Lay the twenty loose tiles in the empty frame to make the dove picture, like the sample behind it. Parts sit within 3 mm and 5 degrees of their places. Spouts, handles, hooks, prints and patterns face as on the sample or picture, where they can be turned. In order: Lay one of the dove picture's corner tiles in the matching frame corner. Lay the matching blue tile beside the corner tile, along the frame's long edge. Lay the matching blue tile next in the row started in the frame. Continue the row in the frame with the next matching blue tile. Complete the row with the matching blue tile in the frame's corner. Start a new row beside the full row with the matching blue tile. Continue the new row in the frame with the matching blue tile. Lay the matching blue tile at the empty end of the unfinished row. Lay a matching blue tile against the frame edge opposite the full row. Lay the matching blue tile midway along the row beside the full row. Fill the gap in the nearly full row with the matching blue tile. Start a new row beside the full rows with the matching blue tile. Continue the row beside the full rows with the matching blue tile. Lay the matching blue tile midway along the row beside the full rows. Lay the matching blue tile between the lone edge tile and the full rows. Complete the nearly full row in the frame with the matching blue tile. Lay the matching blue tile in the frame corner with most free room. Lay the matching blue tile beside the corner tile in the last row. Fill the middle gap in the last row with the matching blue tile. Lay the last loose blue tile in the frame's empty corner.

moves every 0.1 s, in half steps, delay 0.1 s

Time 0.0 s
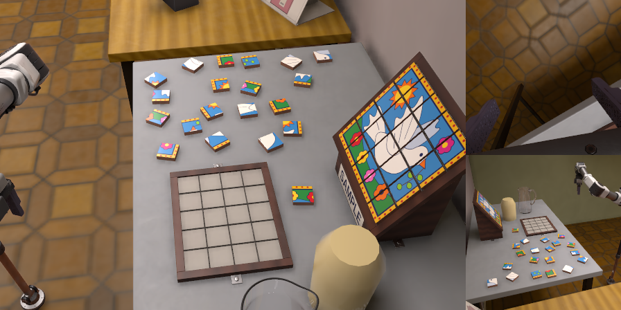C547 R391688373500600500527500596110e386655459

hold
B502500503
B508499512
B516497523
B525496535
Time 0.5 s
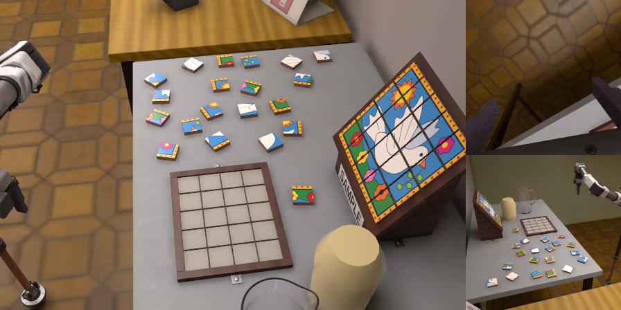C547 R395688375500600500525500597110e387655461

B533495546
B539494556
B544494563
B548494569
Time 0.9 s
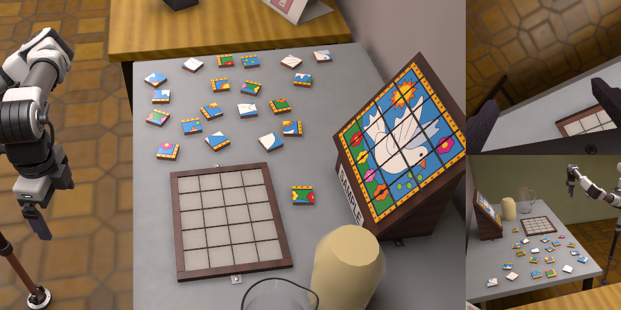C547 R422688394500600500508500600110e400655478

B551494573
B553494576
B554494577
B553494576
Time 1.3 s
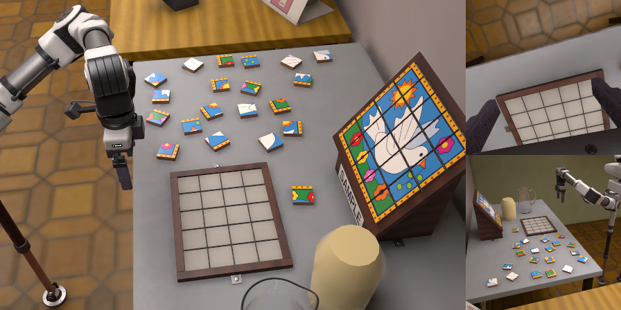C547 R452688426500600500486500599110e412655503

B550494572
B546494567
B541495560
B536495552
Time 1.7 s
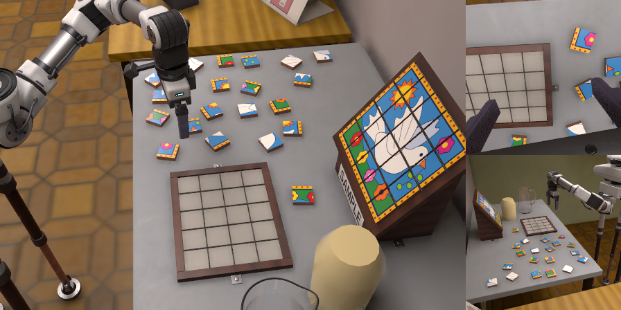C547 R470688456500600500468500595110e417655522

B529496542
B522496531
B513498519
B505499508
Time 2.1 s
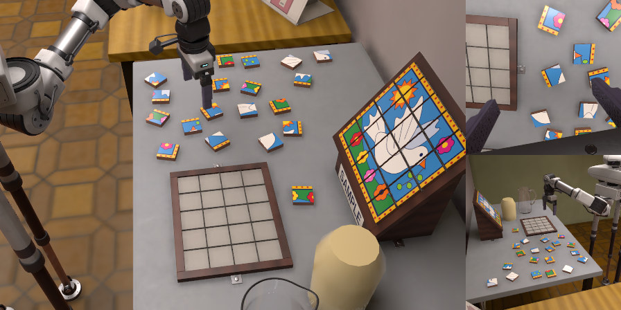C547 R479688478500600500457500590110e418655540

hold
hold
hold
hold
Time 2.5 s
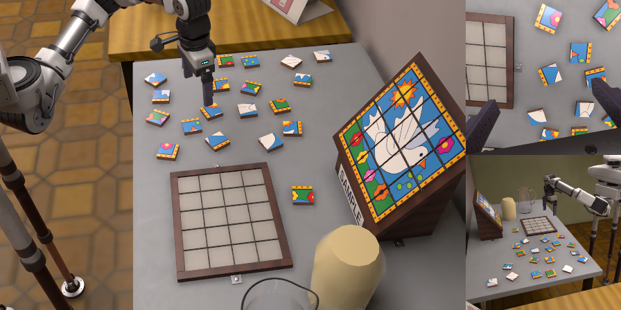C547 R479688478500600500457500590110e418655540

hold
hold
R503508518500490500460
R506520542500478500460
R513534573500462500460
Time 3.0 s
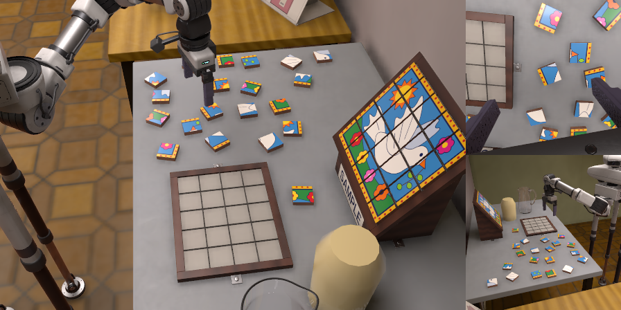C547 R479688479500600500455500589110e417656540

R517546599500448500500
R519554614500440500468
R520562620500436500500
R521568622500436500500
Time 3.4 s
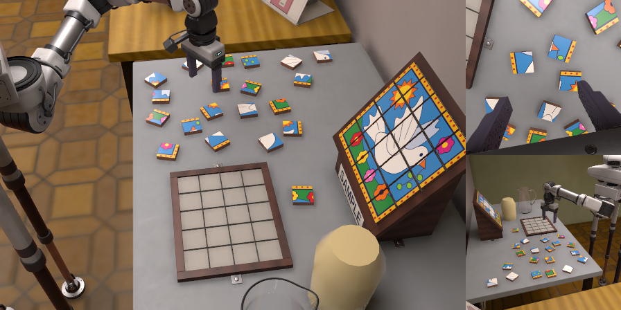C547 R482698498500600500427500568071e409660547

R521572624500436500500
R521578622500436498500
R520582620502436498500
R519580614502440500500
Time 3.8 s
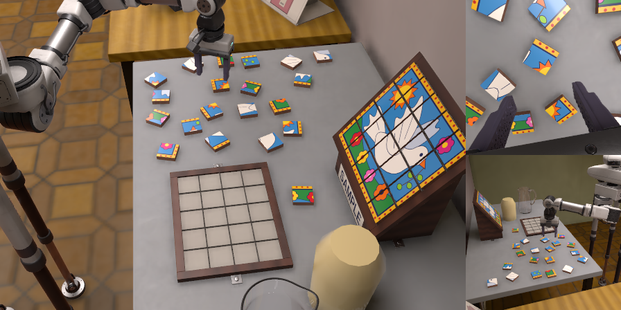C547 R487713525500600499404500527068e401667552

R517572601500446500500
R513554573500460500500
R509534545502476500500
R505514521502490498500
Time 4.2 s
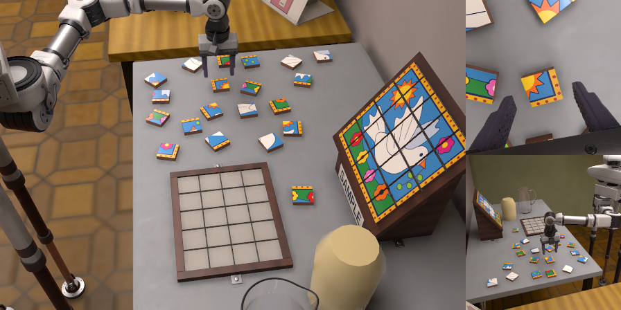C547 R490729546499600499401499488068e400674555

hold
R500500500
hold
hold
